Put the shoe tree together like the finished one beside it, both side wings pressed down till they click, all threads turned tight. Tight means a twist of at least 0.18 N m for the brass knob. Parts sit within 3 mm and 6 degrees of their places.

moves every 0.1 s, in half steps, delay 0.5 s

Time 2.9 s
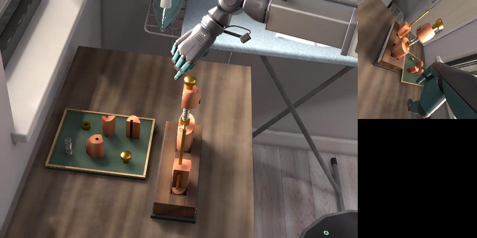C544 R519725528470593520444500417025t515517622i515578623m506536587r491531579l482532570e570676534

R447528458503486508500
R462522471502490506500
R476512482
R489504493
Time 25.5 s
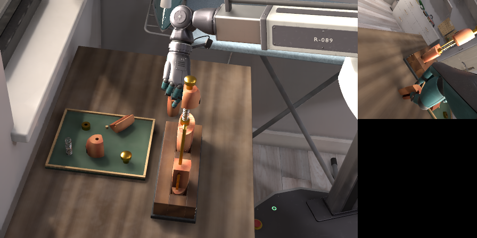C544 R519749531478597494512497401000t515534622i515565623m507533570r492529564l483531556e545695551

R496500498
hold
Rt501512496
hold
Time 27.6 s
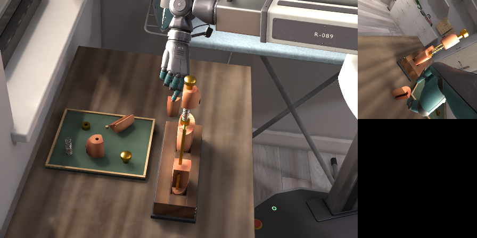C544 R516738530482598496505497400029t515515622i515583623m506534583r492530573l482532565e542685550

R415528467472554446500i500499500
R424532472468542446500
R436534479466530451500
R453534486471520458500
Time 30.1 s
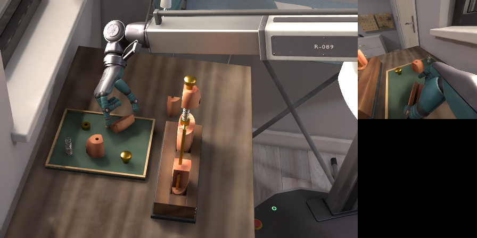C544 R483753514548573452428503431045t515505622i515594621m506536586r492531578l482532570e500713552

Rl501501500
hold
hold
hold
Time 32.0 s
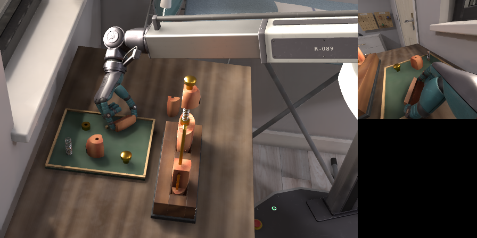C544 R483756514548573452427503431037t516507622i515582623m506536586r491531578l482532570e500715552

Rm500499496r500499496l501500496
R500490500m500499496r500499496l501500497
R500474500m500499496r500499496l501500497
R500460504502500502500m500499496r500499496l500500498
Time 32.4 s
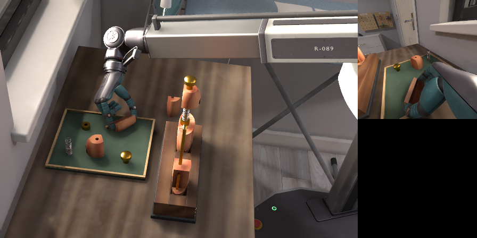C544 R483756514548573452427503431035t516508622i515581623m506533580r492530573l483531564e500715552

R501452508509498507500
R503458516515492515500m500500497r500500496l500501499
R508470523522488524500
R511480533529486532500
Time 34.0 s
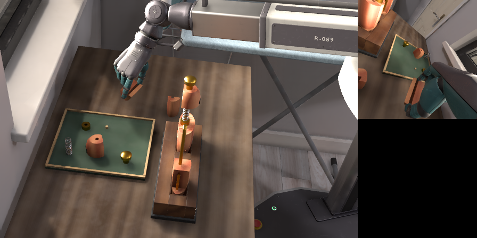C544 R489746540475596516449501414034t515507623i516581623m507533570r492529564l483531557e533692549

R511526539520488545500
R508530531515490535500
R506534522510492523500
R503526510507496513500
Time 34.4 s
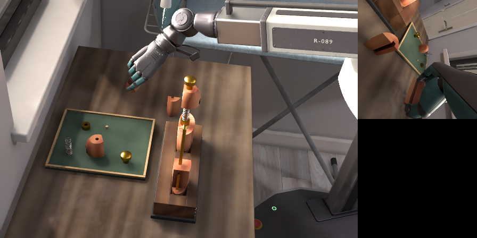C544 R492749551440575527459500409034t515507623i516581623m507533570r492529564l483531557e551701553

hold
hold
hold
hold
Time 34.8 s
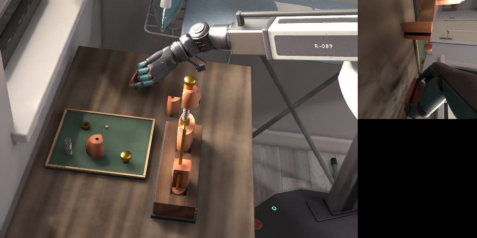C544 R493755557423557529465500406034t516508623i515581623m507533570r492529564l483531557e559713558

R498508498
R498516498
R498518500t499520497
R498514500
hold
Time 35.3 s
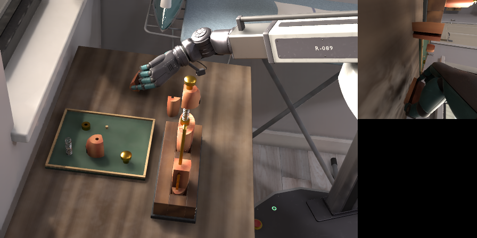C544 R493755557422555529465500406034t516508623i515581623m507533570r492529564l483531557e560715558

R500504498
hold
hold
Rt501515498i502484499r500500499
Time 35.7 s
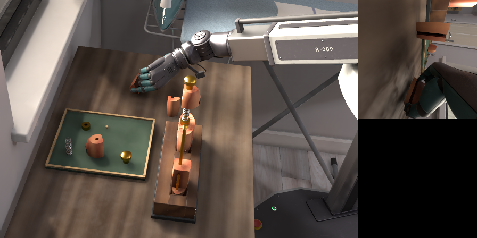C544 R493758557422555529465500406034t515508623i515581623m507533570r492529564l483531557e560718558

Rt500505500i500494500l501500500
Rt500499500i499500500r499500500l500500499
Ri499500500r499500500l499500500
Rt500499500i501500500r500500499l500500501
R498498500t500499500i501500500r501500500
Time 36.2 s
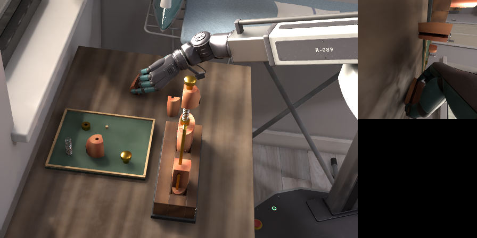C544 R493759557422555529465500406034t515508623i515581623m507533570r492529564l483531557e560718558

R498480500t500497500i501502500
R498462500t500494499i500508499m500500505r500500503l500500502
R498444498500502498500t500493499i500510498m500501510r499500503l500500508
R496436498500508498500t500497500i500507499m500502511r499501509l500500506
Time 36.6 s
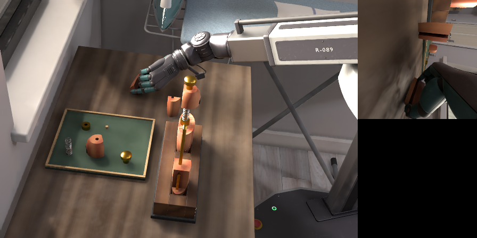C544 R493759557422556529465500406037t515506623i514584623m507533570r492529564l482531556e560718558

R494448496500518494500t500501500m500503510l500501508
R492468495501530488500t500502500m499503507r499501504
R487486491501544482500m499502505r499501503l500501504
R485492491498554478500r500501503
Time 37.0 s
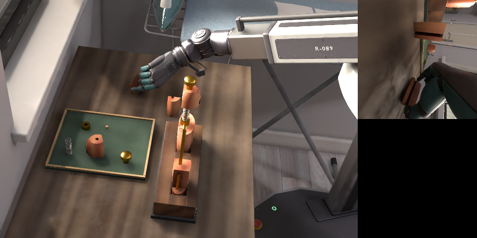C544 R493752557423556530464500407046t515500622i515590622m507533575r493529567l483531559e560711557

R485498491496556478500r500501503l500501502
R485500493496556480500l500501502
R485502493495554482500l500500503
R483506493492558481500
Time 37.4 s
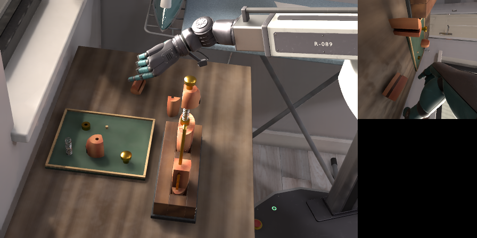C544 R492744557432561542450503414049t515501622i515594621m506536585r492530574l482531566e559702549

R482508495490564479500
R480510498486572479500
R478510500484576479500
R480512502482576481500
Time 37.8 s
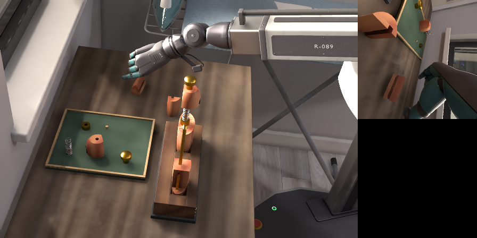C544 R491744556463571560421510439049t515501622i515594621m506536586r492531577l482532569e551697536

R484512501483568485500
R488510501483554489500
R490506501487538491500
R494504500492524495500
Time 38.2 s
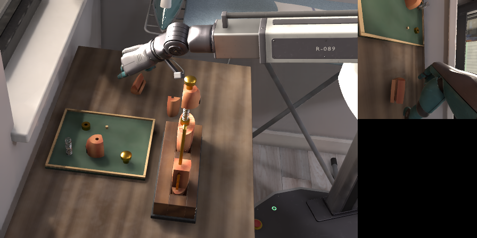C544 R488746555503580560404519480049t515501622i515594621m506536586r491531578l482532570e534694528

hold
hold
hold
hold
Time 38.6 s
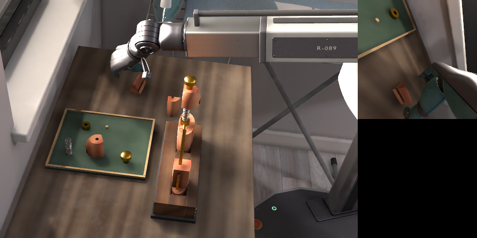C544 R486748555535585539407529522049t515501622i515594621m506536586r491531578l482532570e519693528

hold
R502512498t500503500i500497501
R508526497498498500500t500507500i500494501
R510534495496498502500t500510500i500491501
R512536495496498502500t500511500i500489501
R510532497t500508500i500491501
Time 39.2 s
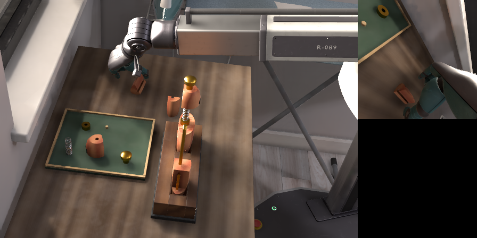C544 R486749555538585536408530526049t515501622i515594621m506536586r491531578l482532570e518693529

R508526497498498500500t500506500i500491500
Rt500504500i500495500
R502506500500498500500t500504500i500495500
Rt500506500i501496500
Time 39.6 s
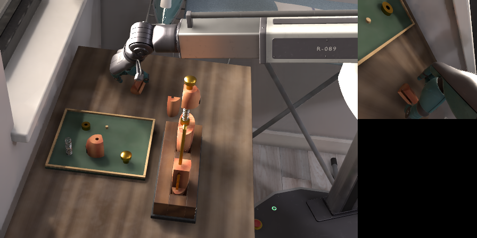C544 R488755554536586535407529524035t515510622i515584623m506536586r491531578l482532570e520698529

Rt500498500i501496500
Rt501511497i502483498m500499498r500499497l501500498
Rt503525492i505468493m501498496r500499496l501499496
R500502500t504536486i507461486m501498496r500499496l502499496
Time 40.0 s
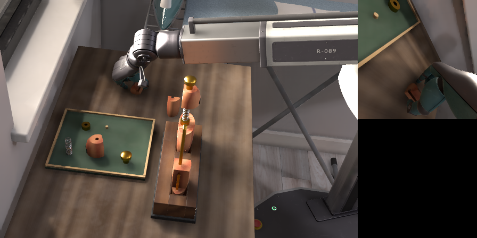C544 R489758553536587535407529523025t515517622i514578623m506536586r491531578l482532570e522700529

Rt502524491i504475491m500498496r500499496l502500496
Rt501516495i502483495m500498496r500499496l502500496
Rt500507498i501492498m500499496r500499496l501499496
Rt500500501i500498500m500499496r500499496l501499496
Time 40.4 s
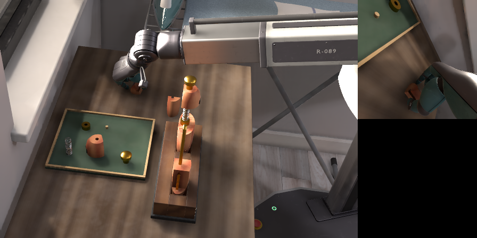C544 R489759554535587535407529522006t516527620i516562622m506535585r492531576l482532568e522701529

Rt501502500i501495499m500499496r500499496l500499496
Rt501504499m500499496r500499496
R500500500t501510498i501491498m500499496r500499496l500500498
Rt501511498i501491498m500499496r500500496
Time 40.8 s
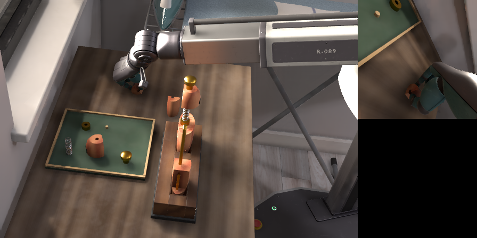C544 R489758554536587535407529522004t515528620i516562622m507533580r492530572l484531563e522700529

Rm500500496r500500496l500501499
Rt501509498i502490498
R498496500m500501498
R498480500r500501498
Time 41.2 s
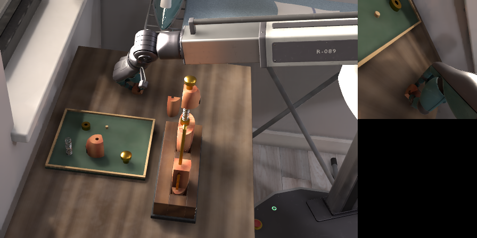C544 R489758554536587535407529522005t516527621i516562622m507532575r492528568l483530558e522700529

R500464500498498500500t501513497i501488497m500500499
R502460502496488500500
R504466504492476499500
R505472508488460497500
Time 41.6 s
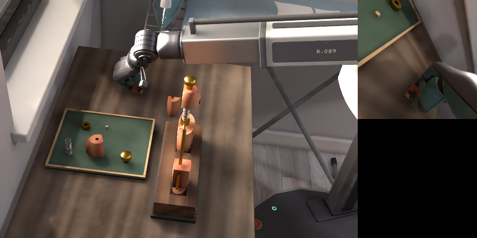C544 R490758554536587535407529522004t516528621i516562622m507532571r492528565l483531557e522700529

R507480509484450497500
R507486509482442495500
R507490509479438492500
R507492511479438490500
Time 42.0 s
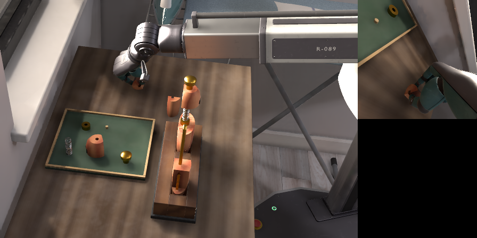C544 R490751554533587535406529516004t515527622i516561622m507532570r492529564l483531557e524693531

R507494511481440487500
R507494511483440485500
R505494512485438483500
R505496510486438481500
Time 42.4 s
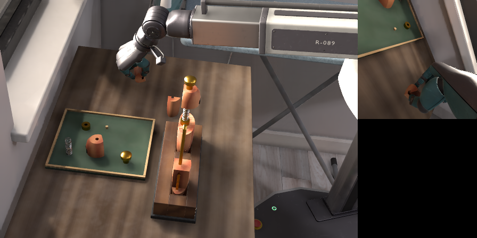C544 R491747556523590536408532477004t515527622i516561622m507532570r492529564l483531557e528689542

R505496510488438479500
R505496510490440475500
R505498510494440472500
R505498510496440472500
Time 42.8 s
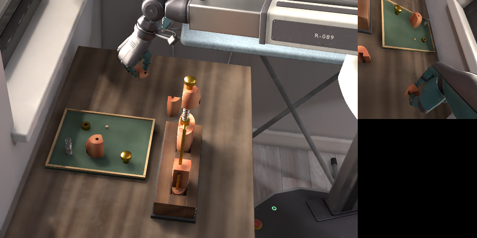C544 R493746558515593533435534432004t515527622i516561622m507532570r492529564l483531557e524687554

R505498508500442472500
R504498506504442472500
R504498506508440469500
R506500506512440471500
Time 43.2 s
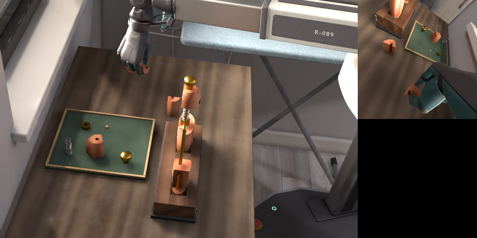C544 R494745560515593533472536411004t515527622i516561622m507532570r492529564l483531557e512686560

R506500504514442473500
R506500504518442473500
R506498504520442474500
R508498505522442478500
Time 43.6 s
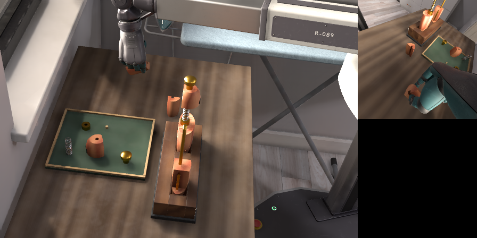C544 R495744562516590541518538409004t515527622i516561622m507532570r492529564l483531557e500688557

R508498505527442482500
R508500503529440484500t501514496i501490498
R510500503529442486500
R510500505529442490500
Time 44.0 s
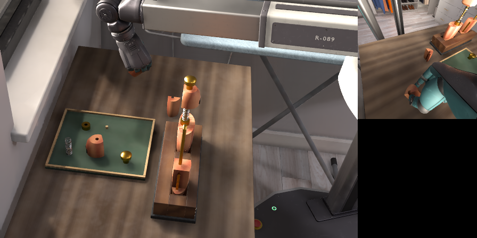C544 R496744564512582556561538431004t515527622i516561622m507532570r492529564l483531557e494692545

R512502505530440494500
R512500505530440498500
R512500505530440500500
R510500505530440502500
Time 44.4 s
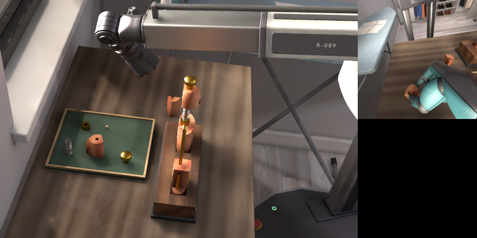C544 R498743566494570571588538470004t515527622i516561622m507532570r492529564l483531557e500697530

R510502505528438504500
R510502505526438504500
R512502505524438504500
R510504505522436504500
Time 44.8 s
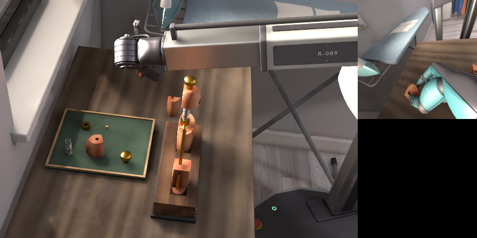C544 R499743567465556575592535516004t515527622i516561622m507532570r492529564l483531557e517704519

R508504503520436504500
R508504499520436500500
R506504500520438496500t502514495
R504508498519442492500
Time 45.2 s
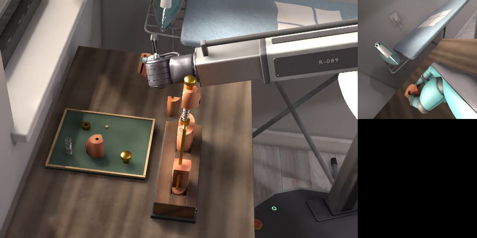C544 R501743568430540559571528565004t515527622i516561622m507532570r492529564l483531557e540711517

R502512494519448490500
R501518492515460491500
R500522494511474493500
R500516498506486498500
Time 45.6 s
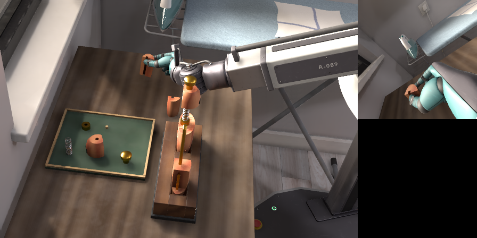C544 R501743568411533532539518590004t515527622i516561622m507532570r492529564l483531557e560715523

hold
hold
hold
hold
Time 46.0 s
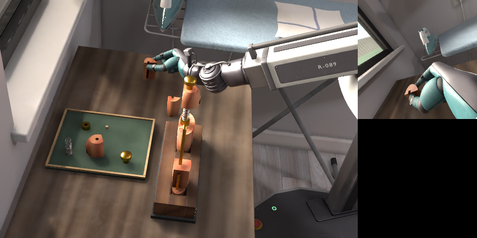C544 R502747566407537505507504600004t515527621i516561622m507532570r492529564l483531557e569719530

R500506500500502498500
R500512502498504498500
R498514500
R498512500
R498508500
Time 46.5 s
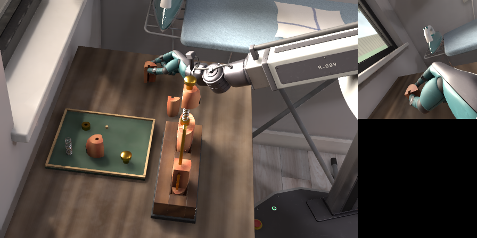C544 R502747566407537503505503600004t515527621i516561622m507532570r492529564l483531557e569719530

hold
hold
hold
Rt501507498i501495499
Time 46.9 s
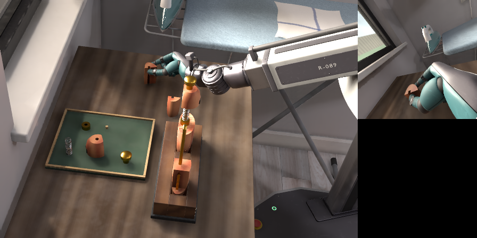C544 R502750566408538504507504600004t515527621i516561622m507532570r492529564l483531557e569721530

Rt500499500i500499500r500500501
Ri500501500r500500501
Rr500500499
Rt500500499i500501500r500500499
R498498498t500499500i500501500
R500482498t500495500i499505501m500500501r500500501
R500464500t500492501i499512501m500500503r499500503l500499505
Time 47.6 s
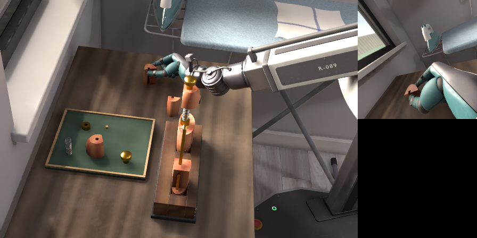C544 R502750566408538504507504600006t515526622i516562622m507532570r492529565l483531557e569721530

R498456500t500494500m500502511r499499506l500500509
R498458500t500497500i500506500m500501508r499501508l500500506
R498474500t500501500m500500508r500502506l499503506
Rm500501506r500502505l500502506
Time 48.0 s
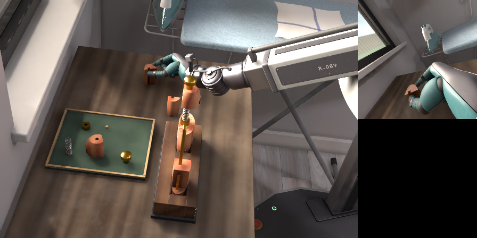C544 R502750566408538504507504600008t515525621i516563622m507532570r493529565l483531557e569720530

Rt500502500l500501505
Rr499501503l500500504
Rt500501500m499501502 B499500500
Rm499501502 B491504500
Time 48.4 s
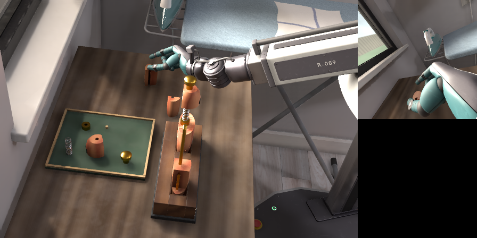C544 R502741566408538504506504600020t515518622i515574623m507533579r492529573l482530564e570713530

Rm500501502 B478510500
Rm500502501 B465516500
Rm500501501 B457519500
B458519500
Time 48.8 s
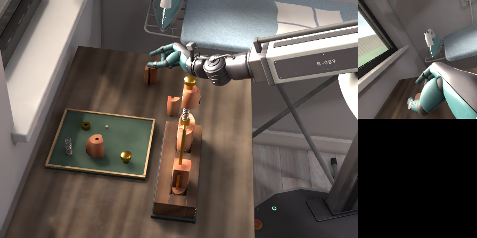C544 R502741566408538504506504600019t515520622i515574623m507534584r491531578l482532570e570713530

B466515500
B479509500
hold
hold
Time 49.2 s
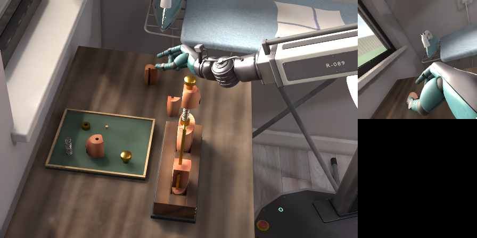C544 R513741565408538504507504600019t515520622i515574623m506536586r491531578l482532570e584713528

hold
hold
hold
hold
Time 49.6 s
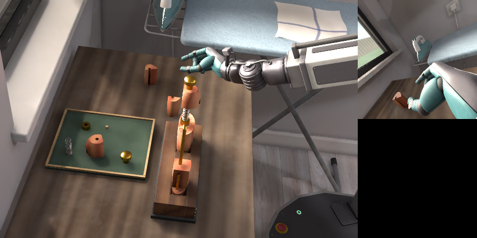C544 R527740563407538504506504600020t515520622i515574623m506536587r491531578l482532570e594713527

hold
R494502502496510504500t500498500i500503500
R491504507492524507500t500494500i500506500
R485506509489538509500t500491500i500509500
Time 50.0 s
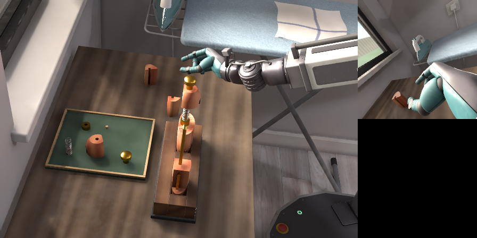C544 R527741563408538504506504600020t515520622i515574623m506536587r491531578l482532570e594713527

R481508512485550511500
R477508514481564510500
R471506516479574508500
R469504510474578502500
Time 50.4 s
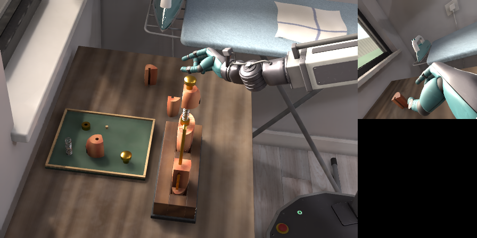C544 R526741564407536508511506599021t515519622i515576623m506536587r491531578l482532570e592714525

R466502507470580498500
R468498501466578497500
R468496499462576497500
R470494496460574499500
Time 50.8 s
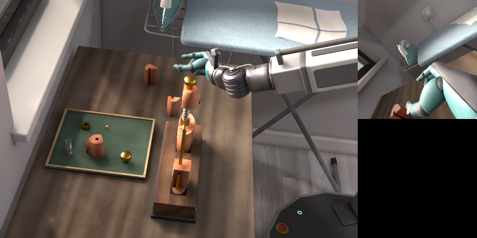C544 R523742568414532540548520586033t515512622i515584623m506536587r491531578l482532570e573714518

R471494494458574503500
R475494492457572509500
R477494492457572513500
R479494492459572517500
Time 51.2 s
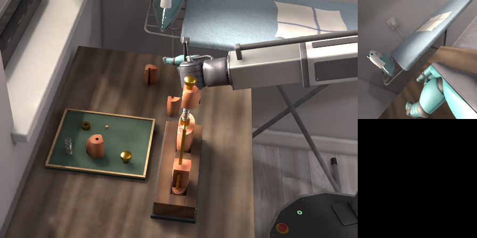C544 R518742570447545571584534541033t515511622i515584623m506536587r491531578l482532570e542706519

R479494490462572521500
R483494489466572525500
R483494491468574527500
R485494491468574529500
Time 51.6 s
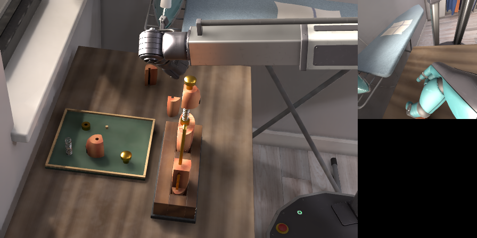C544 R514742568486569571587543475033t515511622i515584623m506536587r491531578l482532570e519695532

R483492491472574530500
R483492491476576530500
R483494491478578528500
R481494493478580524500
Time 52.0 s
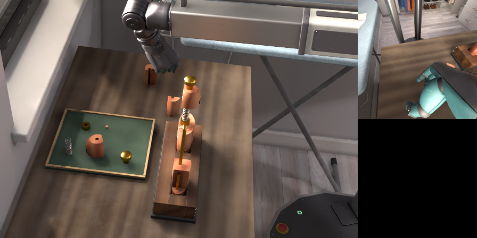C544 R511741565504583556558543431033t515511622i515584623m506536587r491531578l482532570e514687550

R482494495479580520500
R482496499479582516500
R484500503479582512500
R487504507477580508500
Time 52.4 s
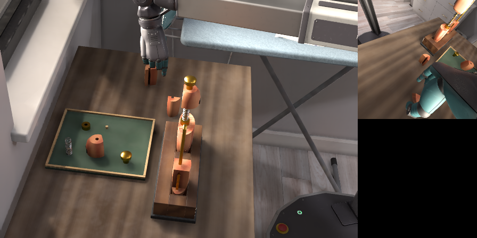C544 R508740562510593535505535406033t515511622i515584623m506536587r491531578l482532570e522683563

R487506511476578506500
R491508515478570504500
R495510512482558505500
R497510512486544505500
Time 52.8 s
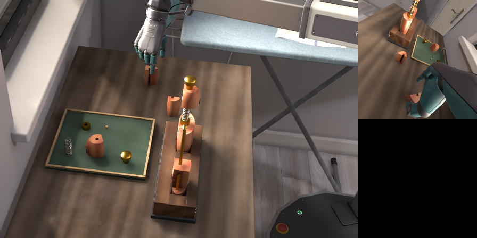C544 R504739561513599510442516420033t515511622i515584623m506536587r491531578l482532570e533684569

R497506508490530505500
R498504504496516502500
hold
hold
